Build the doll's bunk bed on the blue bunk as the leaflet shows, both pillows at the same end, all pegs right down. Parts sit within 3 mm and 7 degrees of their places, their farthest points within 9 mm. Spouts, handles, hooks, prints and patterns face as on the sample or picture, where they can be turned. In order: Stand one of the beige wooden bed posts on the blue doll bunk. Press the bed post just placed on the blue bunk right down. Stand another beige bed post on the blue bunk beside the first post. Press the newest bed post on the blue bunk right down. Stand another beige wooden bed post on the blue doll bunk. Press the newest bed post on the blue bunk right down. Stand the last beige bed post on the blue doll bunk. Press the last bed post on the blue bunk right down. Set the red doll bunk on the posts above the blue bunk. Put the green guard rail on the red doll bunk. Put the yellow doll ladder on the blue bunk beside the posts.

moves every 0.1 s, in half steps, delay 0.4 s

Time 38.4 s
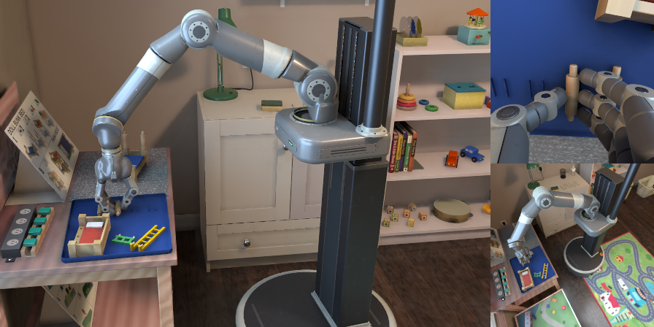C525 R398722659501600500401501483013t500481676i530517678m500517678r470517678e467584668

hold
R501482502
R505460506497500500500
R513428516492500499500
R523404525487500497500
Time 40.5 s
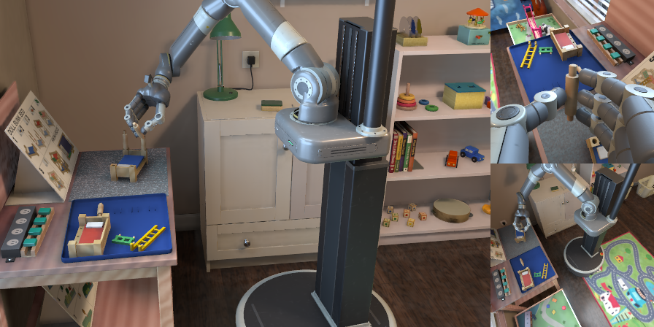C525 R412673703465553423409500541013t500480676i530516678m500517678r470517678e498566726

R438584525479550528500e470630540
R440592515485540523500e467638527
R454578509491530515500e477616516
R473554504496518508500
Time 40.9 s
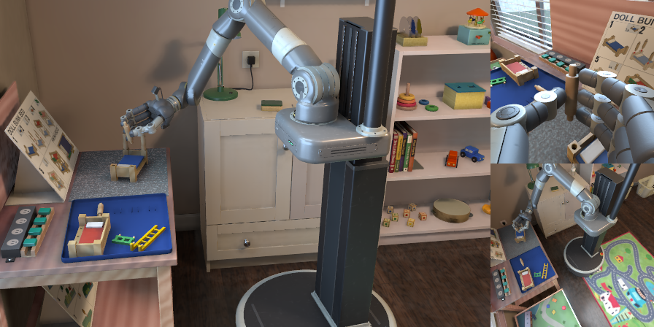C525 R401682713428522435433500574013t500480676i530516678m500517678r470517678e502583744

R486528499
R496512498500504500500
hold
R502502499
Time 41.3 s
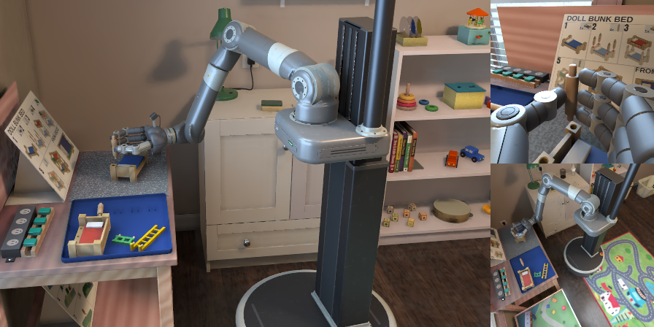C525 R389699718410502457457501590013t500480676i530516678m500517678r470517678e496610750

hold
hold
R502504499
R502506499
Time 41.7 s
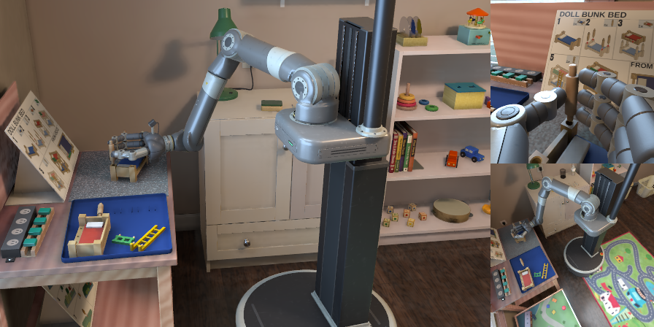C525 R387703718408500460460500592013t500480676i530516678m500517678r470517678e495615750

R502506499
R500504500
R500506500
hold
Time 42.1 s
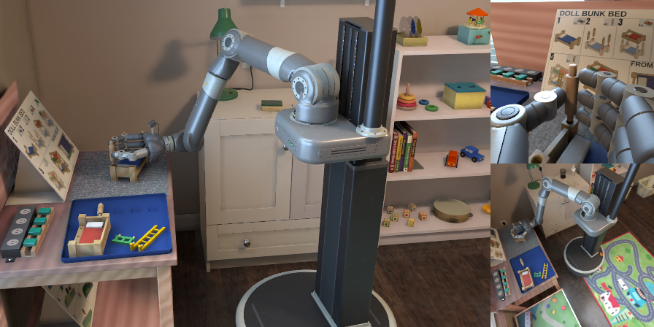C525 R387703718408500460461500592013t500480676i530516678m500517678r470517678e495615750

hold
R500502500
Rt500502500i500499500m500499500r500499500
R503500500t500499500i500501500m500501500r500501500
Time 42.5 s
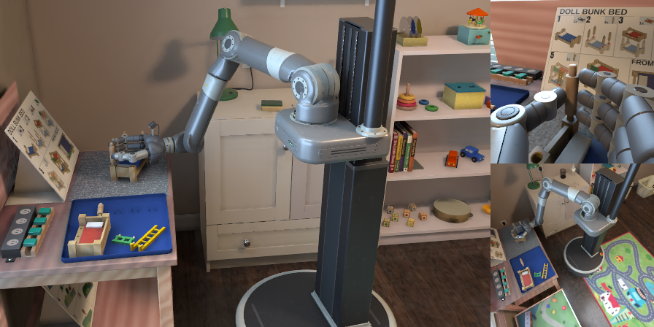C525 R387705718408500461461500592013t500480676i530516678m500517678r470517678e495616750

R504494502t500498500i500502500m500502500r500502500
R507480502t500497500i500503500m500503500r500503500
R508464504500500497500t500496500i500504500m500504500r500504500
R503448503507500484500t500495500i500506500m500506500r500506500e520414496
R497436503514500470500e530376486
R491438505518498462500e518366462
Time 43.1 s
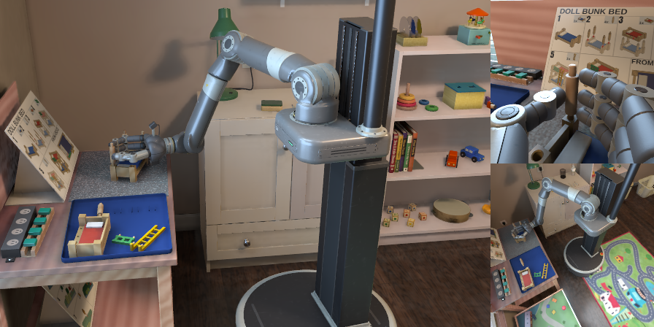C525 R388704718408500461461500592015t500479676i530517678m500518678r470518678e495616750

R482452510517498461500i500502500e498378440
R476474515513500471500t500499500e488426450
R478494520
R487504516
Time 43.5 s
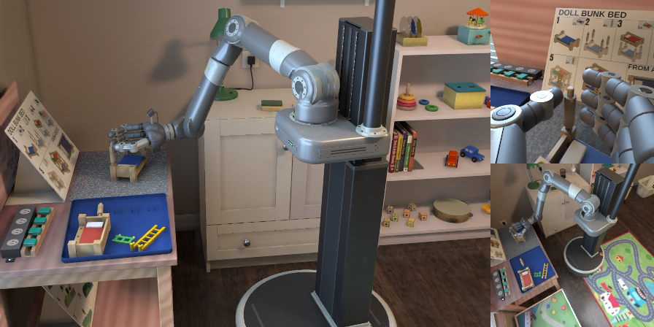C525 R388694719409513461461500592025t500475676i530523678m500523678r470523678e499599749

R494502508
hold
hold
R500506500
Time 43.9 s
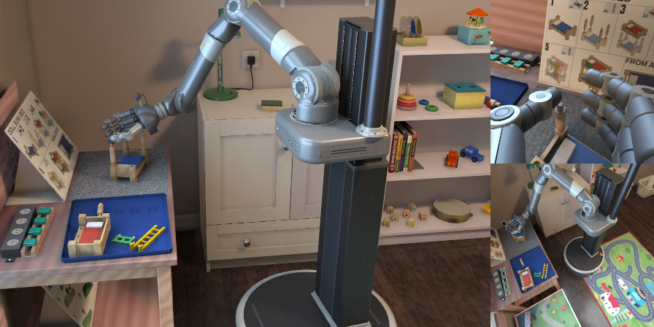C525 R384688722414534463460500592027t500474676i530524678m500524678r470524678e498583740

R500512500
R500518500
R500522503
R501526502
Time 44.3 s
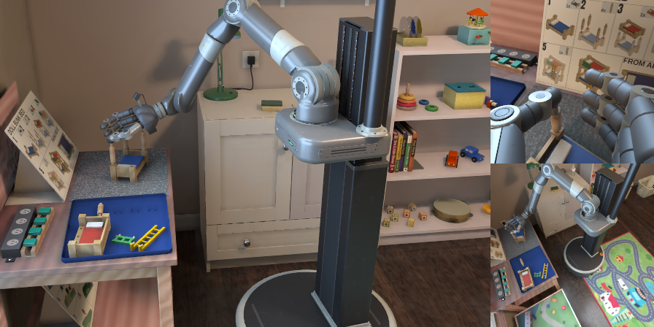C525 R383689723414534463460500592027t500473676i530525678m500524678r470524678e498583741

R500530500
R500526500
R503526500
R501526502
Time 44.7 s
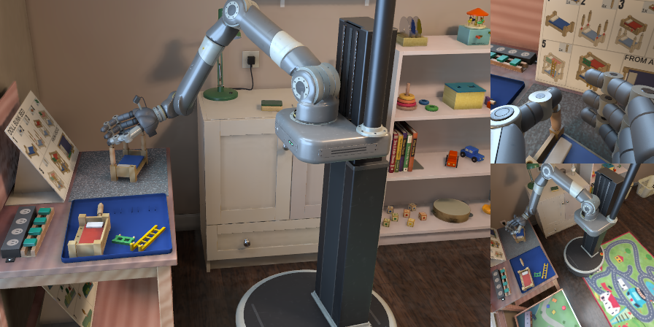C525 R383692723414534463460500592027t500474676i530525678m500524678r470524678e497586741

R501526502
hold
Rt500499501
R503522503
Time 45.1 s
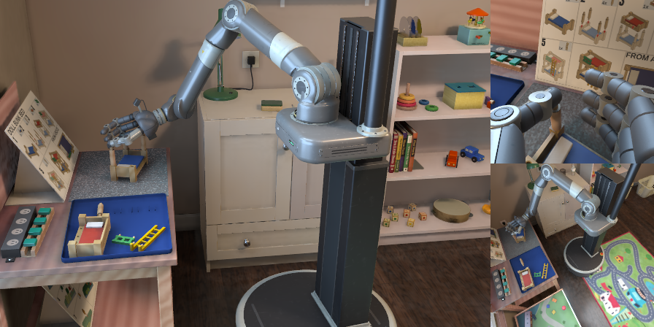C525 R383694723413533462460501592027t500474676i530525678m500524678r470524678e496589742

R503502503
R503480500t500499501
R506468498506498498500
R511464491510492497500
R509464477521480491500t500501500
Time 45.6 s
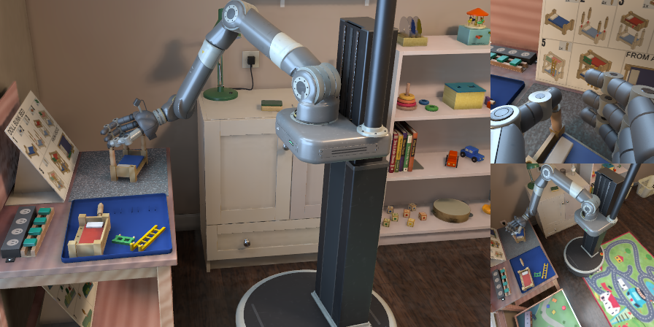C525 R383694723414533462460502592028t500473676i530525678m500524678r470524678e496589742

R502464458529470484500
R489474432538462480500
R479490417545456476500
R473504413545456476500
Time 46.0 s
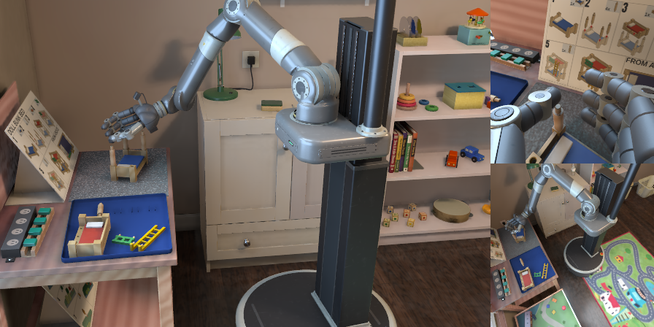C525 R385688722416538461456497590028t500472676i530525678m500524678r470524678e498581739

R476512416541458477500
R482518417539460478500
R485524412541460477500e450506401
R490530408542460476500e455516410
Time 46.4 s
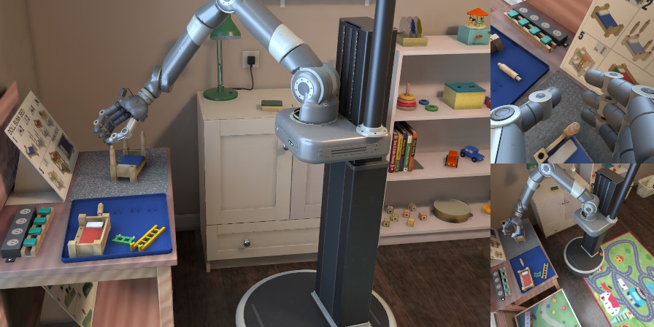C525 R382684707437562453431482570028t500473676i530525678m500524678r470524678e492570723

R495538409544458477500e458526413
R502544408544458477500e457534406
R510556404544458477500e456544392
R515568405542458479500
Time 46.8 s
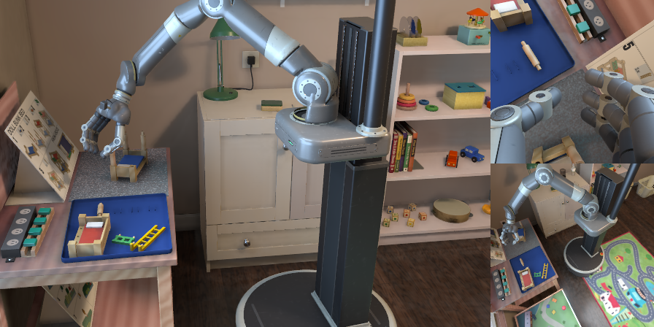C525 R379689688464584460410479539028t500473676i530525678m500524678r470524678e481568701

R521578418536464481500
R522582435530472483500
R517566461520482489500
R509544480509492495500
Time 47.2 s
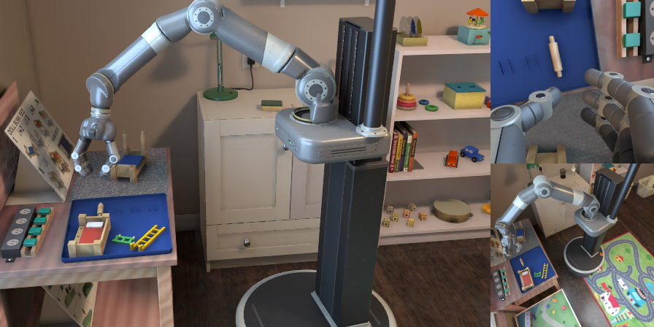C525 R380700668489598482401489502028t500473676i530525678m500524678r470524678e471576681

R503520495
R503506497500498500500
hold
R500500500
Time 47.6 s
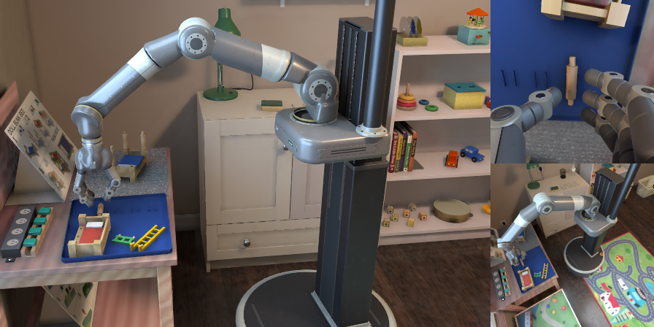C525 R384715657501600500401501483028t500473676i530525678m500524678r470524678e465589662

R500504500
R500520500
R502536499
R503538500
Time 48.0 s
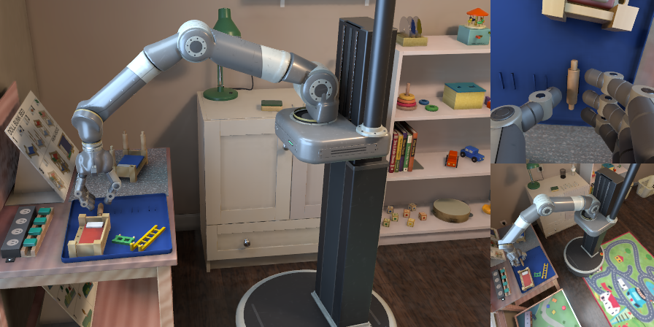C525 R385717656501600500402501482028t500473676i530525678m500524678r470524678e464591661

R503526500
R500510500
hold
Rt500500499
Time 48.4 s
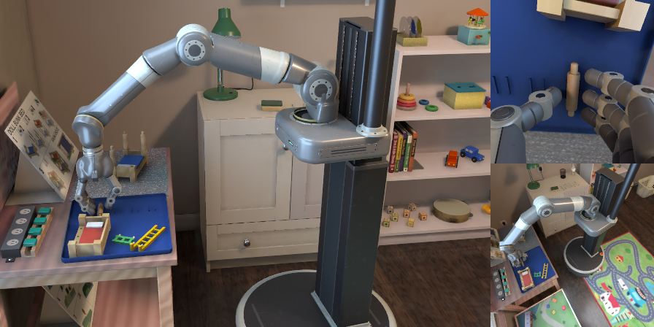C525 R385722656501600500402501482028t500473676i530525678m500524678r470524678e463594661

hold
Rt500505499i500496500m500496500r500496500
Rt500505500i500495500m500496500r500496500
R503506500m500496500r500496500
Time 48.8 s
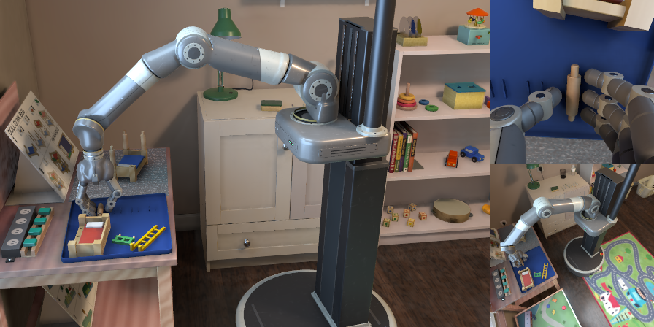C525 R385724656501600500402501482027t500473676i530524678m500524678r470524678e463595661

Rt500504500i500495500m500495500r500495500
Rt500504500i500496500
Rt500504500i500496500m500496500r500496500
Rt500504500i500495500m500495500r500495500
Rt500499500i500501500m500500501r500499500
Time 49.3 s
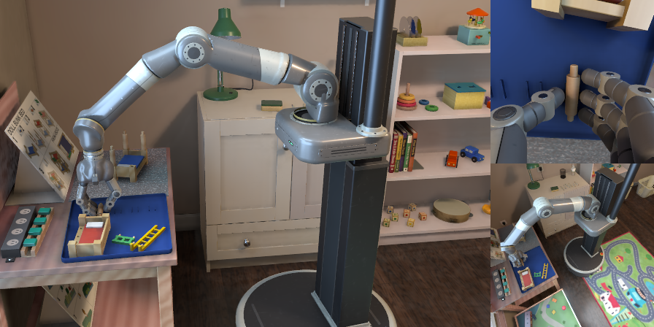C525 R384724656501600500402501482019t500478676i530520678m500520678r470520678e463595661

Rt500502499i500499499m500499499
Rt500505498i500498499m500498499r500498499
R503504500t500506498i500497499
R503496500m500497499
R503486500i500497499r500497499
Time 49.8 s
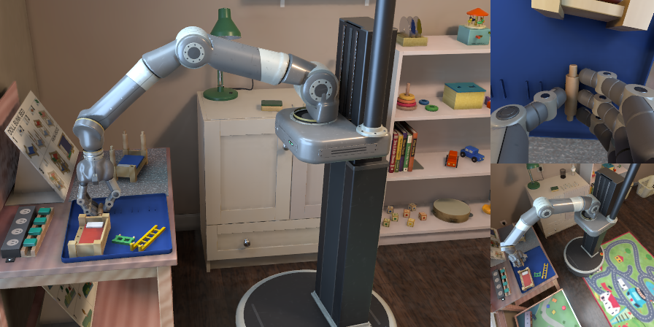C525 R384724656501600500402501482014t500479676i530517678m500517678r470517678e463595661

R502470499
R500462500
R500474500
R500492500
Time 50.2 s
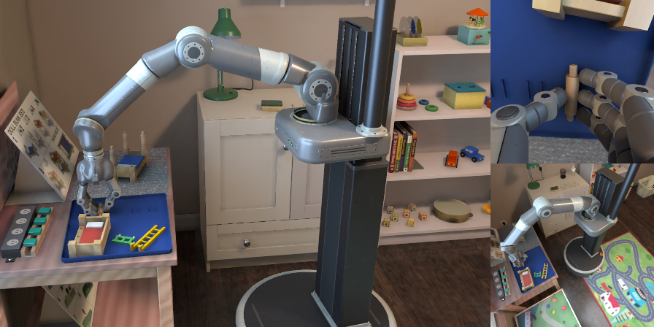C525 R385723656501600500402501482013t500481675i530517678m500517678r470517678e463595661

hold
hold
R503480507494504499500
R507458518489510499500
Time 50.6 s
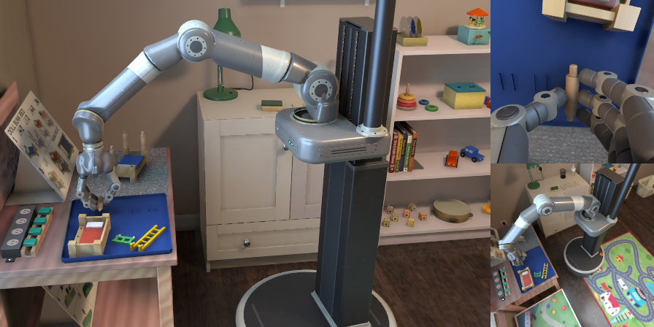C525 R385717656501600500402501482013t500480675i530517678m500517678r470517678e464591661

R511436542475520497500
R518428563459530497500
R525438578448536499500e528452617
R530454584443540503500e529466605
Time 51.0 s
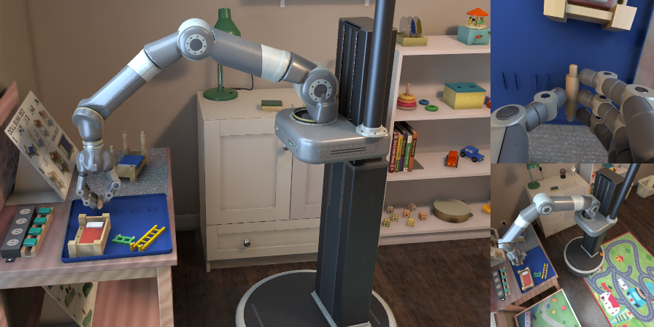C525 R385714657501600497401501484013t500480675i530517678m500517678r470517678e465590662

R528470583441542507500e529478603
R530476584442542511500e528488598
R530484584445542514500e527498594
R527490581447542520500e533510604
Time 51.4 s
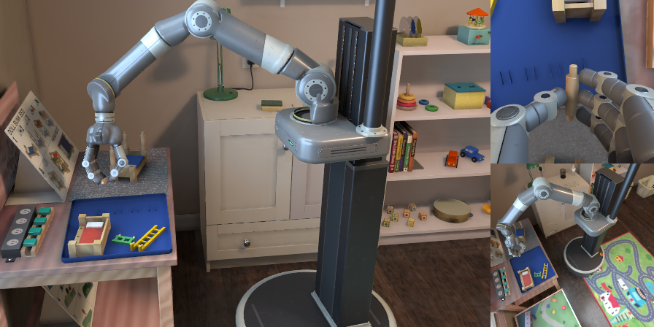C525 R390701670497594467400500507013t500480675i530517678m500517678r470517678e470578681

R527496578449540523500e540522619
R530500578450540528500e547536627
R531504576451542532500
R529508574454542535500
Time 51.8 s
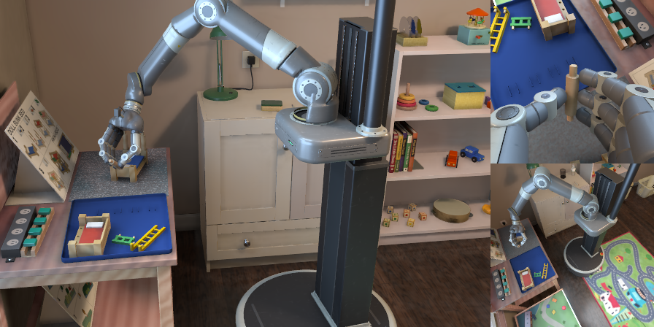C525 R395696687474572436407500538013t500480675i530517678m500517678r470517678e476575701

R524520571459542538500
R520534566463540540500
R512538547472532533500e551620588
R506536529482520522500e538596557
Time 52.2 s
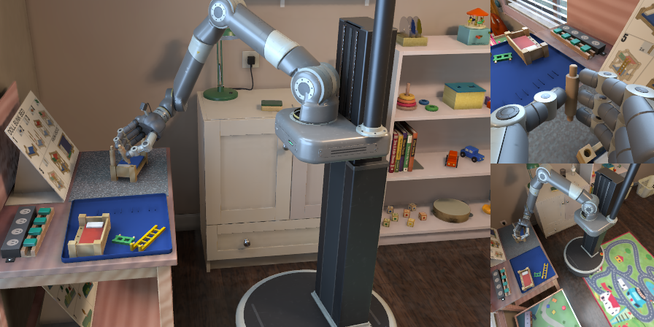C525 R401695703440538429423500564013t500480675i530517678m500517678r470517678e486582727

R500522513490510510500
R500510503497504503500
hold
hold
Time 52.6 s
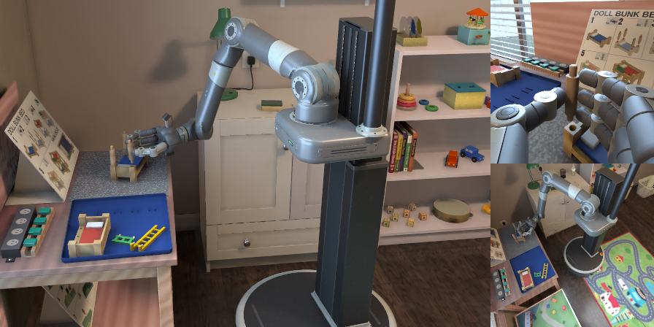C525 R404701716418505443443499582013t500480675i530517678m500517678r470517678e498604750

R503504500
R503506497
R502506499
R500504500
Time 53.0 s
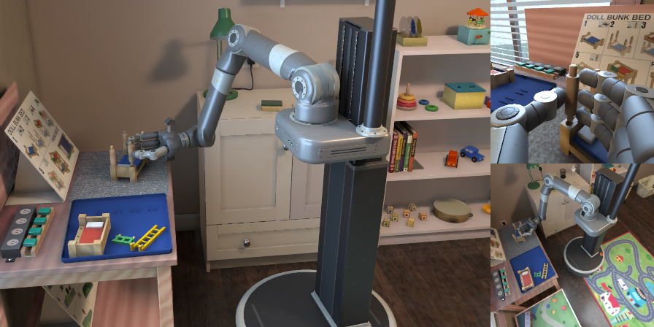C525 R404702717416501445445500584013t500480675i530517678m500517678r470517678e500611753

R500506500
R500506500
hold
hold
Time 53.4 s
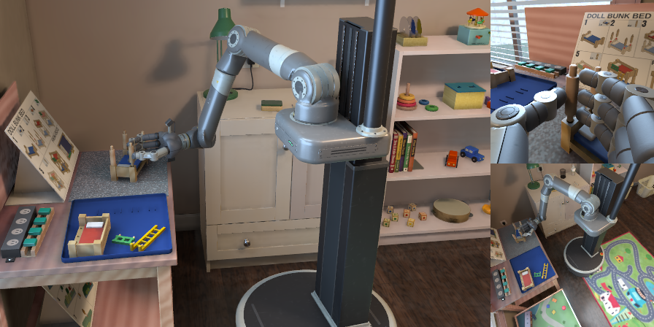C525 R404704717416501445445500584013t500480675i530517678m500517678r470517678e500612753

R502500499
hold
R500500500500500503500t500504499m500498499r500498499
R500502500t500501500i500499500m500499500r500499500
R500502500500500500500t500499500i500501500m500501500r500501500
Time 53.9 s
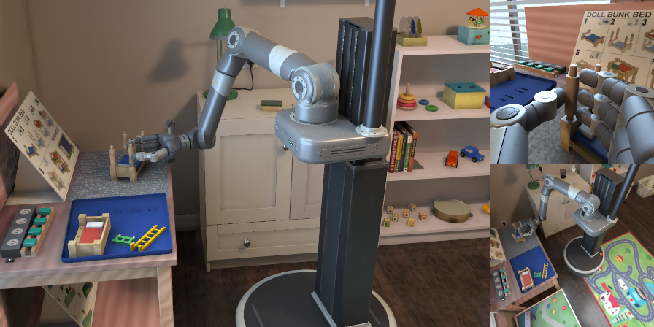C525 R404704717416501445445500584013t500480675i530517678m500517678r470517678e500613753

R502500499t500498500i500503500m500503500r500503500
R503494500t500497500i500504500m500504500r500504500
R507480505t500495500i500505500m500505500r500505500
R508464506502500496500i500505500m500505500r500505500
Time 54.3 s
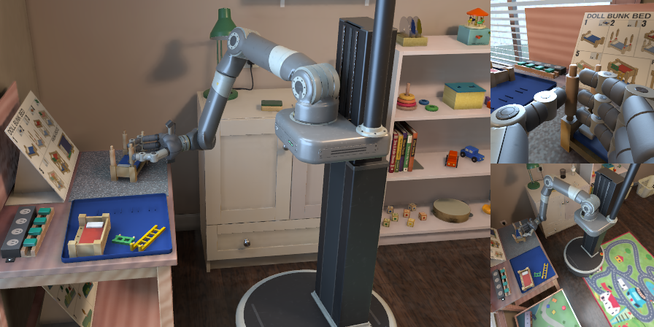C525 R404705717416500445445499584014t500480676i530517678m500517678r470517678e500614754

R503450503509500485500t500496500r500504500e514416489
R496438501517500473500e522380477
R490442503522500467500e512370454
R482454510523500465500e491380432
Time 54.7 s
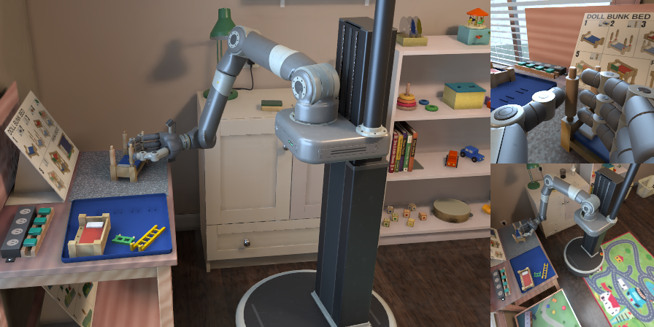C525 R405703717416500445445499584020t500477676i530521678m500521678r470520678e501612754

R473472511518498475500
R474490516508500488500
R483504514
hold
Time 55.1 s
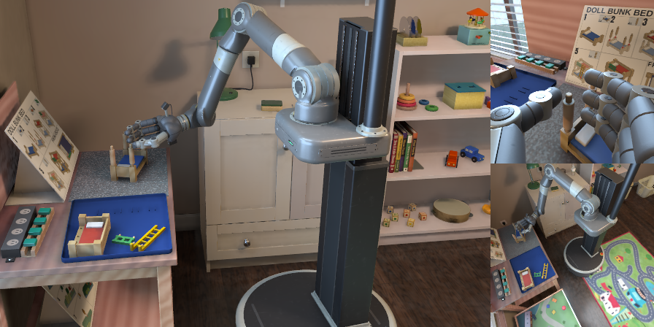C525 R405691718418520447446500584027t500474676i530524678m500524678r470524678e504589748

hold
R500498500
hold
R500502500
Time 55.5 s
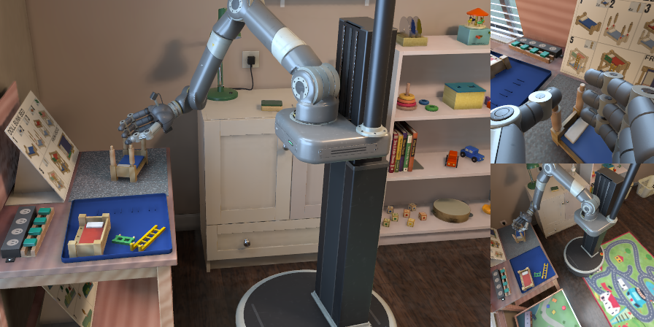C525 R400689721421534449445500584027t500473676i530524678m500524678r470524678e501580740

R500508497
R500514497500498500500
R500520500
R500524500
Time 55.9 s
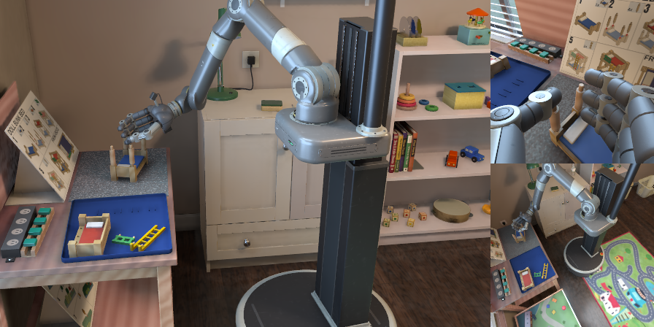C525 R399689721421534449445500584027t500473676i530524678m500524678r470524678e501580741

R500528500
R500528500
R501524502
R501526502
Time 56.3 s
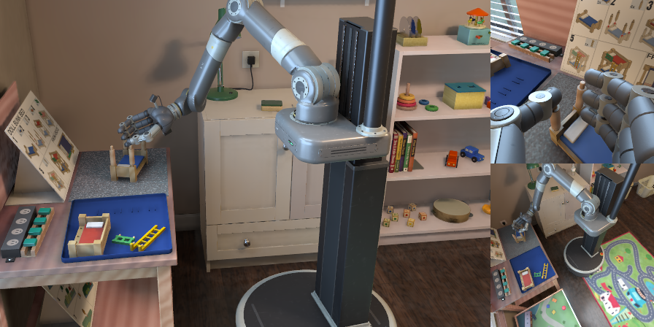C525 R399691721422534448445500583027t500474676i530524678m500524678r470524678e500582741

Rt500498501
hold
hold
R503502500
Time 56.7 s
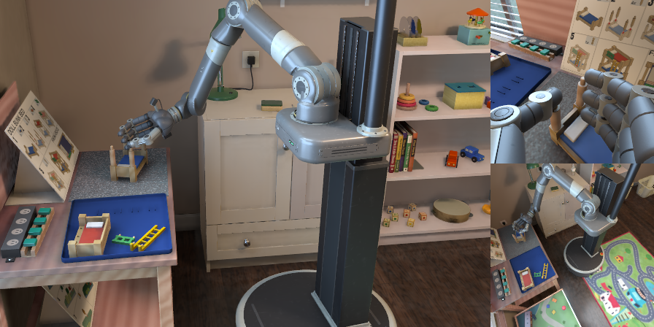C525 R399694721421533448445501583027t500474675i530524678m500524678r470524678e499585743

R503482500
R499480498
hold
Rt500501500
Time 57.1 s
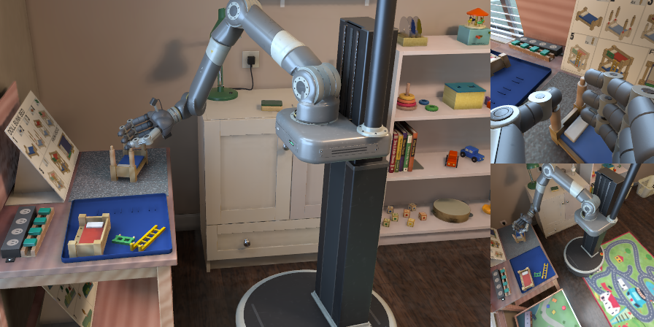C525 R399694721422533447445502583027t500474675i530524678m500524678r470524678e499585743

R500500500
R502496499t500497500i500505500m500505500r500505500
R506486498502500499500t500488500i500513500m500513500r500513500
R508474491505500493500t500479500i500521500m500521500r500521500
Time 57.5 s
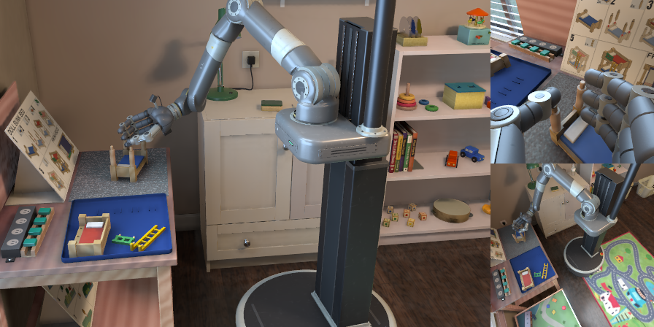C525 R399691721422534448445500583028t500472676i530524678m500524678r470524678e500582741

R502460465510500484500t500474500i500526500m500526500r500526500
R490452434517500476500t500471500i500528500m500528500r500527500
R476462406520502471500t500470500i500528500m500528500r500528500
R467478390522504467500t500471500i500527500m500527500r500528500
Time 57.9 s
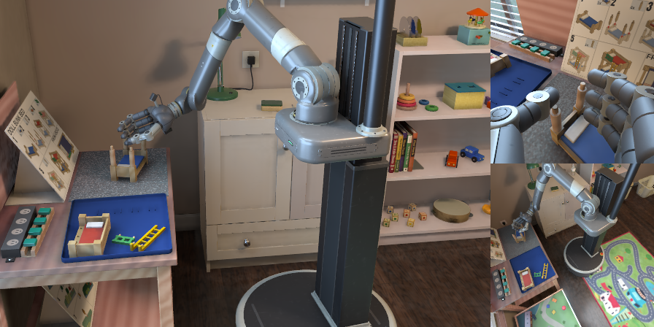C525 R400689721422535449445500583040t500467676i530531678m500531678r470531678e500580740

R465492384521508465500t500469499i500523500m500523500r500523500
R468498387520510468500t500475498i500517500m500517500r500517500
R474502405517510473500t500485499
R481502426514510479500i500509499m500509499r500509499
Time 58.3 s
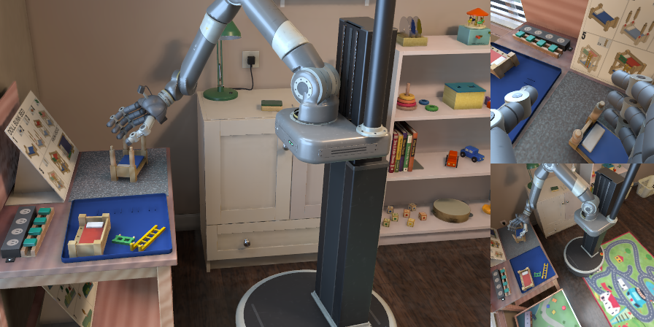C525 R397681705430555454446500584105t500436677i530564679m500564679r470564679e499563723

R485504435512510483500t500498500
R487504436510510484500t500499500
R488506435509510482500i500501500m500501500e484502417
R488508435509510482500e485506415
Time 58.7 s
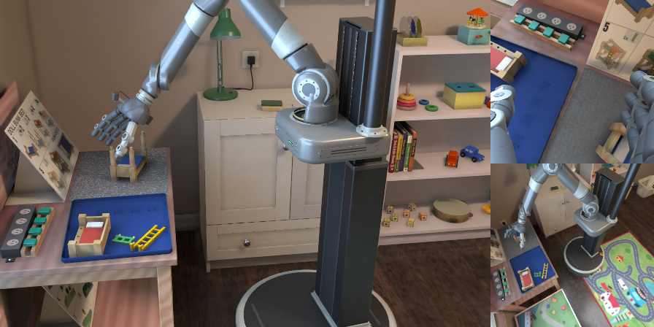C525 R391681683442575467452501588152t500409676i530585679m500585679r470585679e494554699

R489510439509510482500e484510407
R490510434508512481500e486516400
R492512427506512479500e488524399
R492514424508514478500e488530406
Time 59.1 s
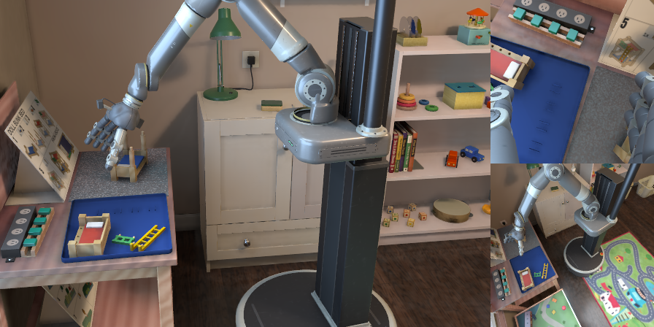C525 R388683669450584477458500591152t500407676i530591678m500591678r470591678e491553682

R494516417509516477500e486538410
R494524404511518473500e482556401
R497532392509520470500e477576395
R502542388508522468500e473590406
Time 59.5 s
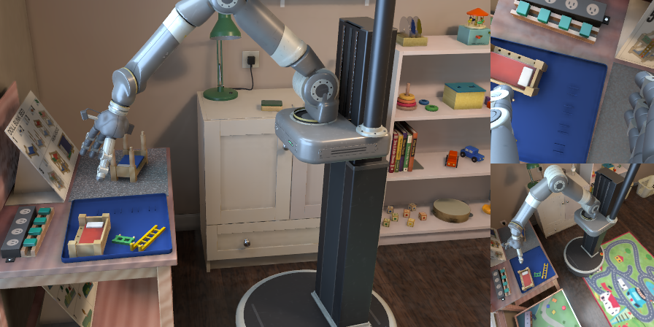C525 R386685654462591485466501594152t500407676i530591678m500591678r470591678e487557662

R505550395507522471500
R506560410505518475500
R507564430502514480500
R506552459500508487500
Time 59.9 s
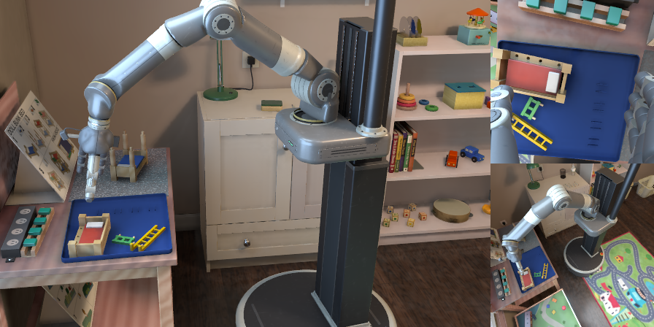C525 R385691632481598495480501598152t500407676i530591678m500591678r470591678e483569641

R505532481498504494500
hold
R500502500
hold
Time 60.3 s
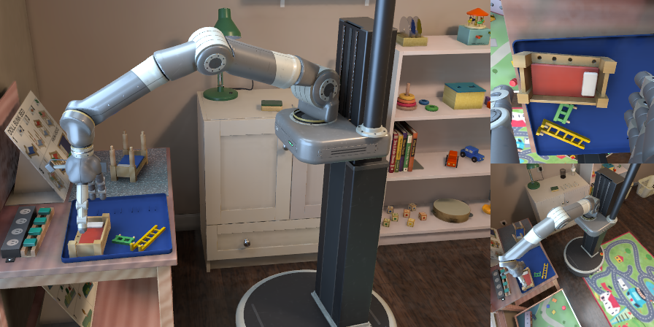C525 R387704614498600501493499600152t500407676i530591678m500591678r470591678e476590628

hold
R500500500
hold
Rt500497498i500503499m500503499r500503499
